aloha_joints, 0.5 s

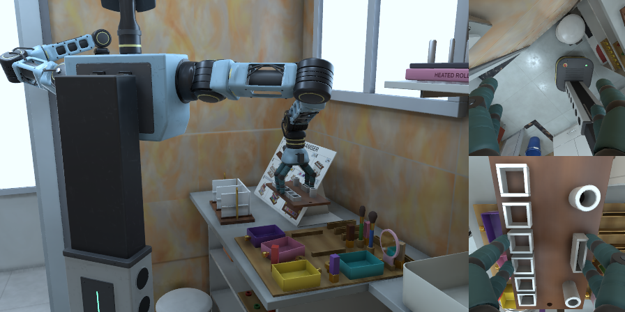R joints 66 97 -93 121 -102 66 -99, 323 -414 178, -1 -1 -100, 59 -81 0, 83, tips 19 -48 131, 19 51 132, -19 51 131, -19 -49 131. L joints 147 82 -122 122 110 -107 131, 354 335 451, 0 0 -100, 0 -100 0, 112, tips 19 66 131, 19 -66 131, -19 -66 131, -19 66 131. Torso joints 860. Base. Camera -952 -696 568, 91 35 -21, 36 -93 -1
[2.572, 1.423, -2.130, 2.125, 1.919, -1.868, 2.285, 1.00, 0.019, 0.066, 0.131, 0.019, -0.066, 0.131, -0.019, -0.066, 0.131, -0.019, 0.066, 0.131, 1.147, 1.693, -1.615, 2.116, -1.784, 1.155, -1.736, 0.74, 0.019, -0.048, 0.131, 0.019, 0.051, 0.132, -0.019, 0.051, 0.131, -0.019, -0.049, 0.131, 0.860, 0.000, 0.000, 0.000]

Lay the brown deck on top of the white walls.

[2.572, 1.431, -2.131, 2.133, 1.915, -1.868, 2.287, 1.00, 0.019, 0.066, 0.131, 0.019, -0.066, 0.131, -0.019, -0.066, 0.131, -0.019, 0.066, 0.131, 1.253, 1.197, -1.604, 2.060, -1.841, 1.343, -1.286, 0.61, 0.019, -0.020, 0.128, 0.019, 0.005, 0.124, -0.019, 0.005, 0.125, -0.019, -0.004, 0.123, 0.861, 0.000, 0.000, 0.000]
